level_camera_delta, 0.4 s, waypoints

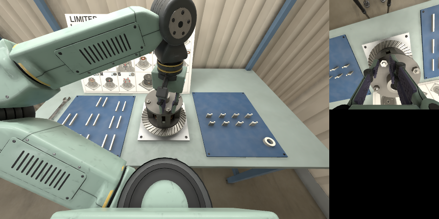R 13 294 258, 0 100 0, -97 0 26, 27. Base. Head 0 50. Camera 459, 0 77 64, 100 0 0

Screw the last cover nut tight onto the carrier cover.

R500500500500395500500 B500500500 E499500
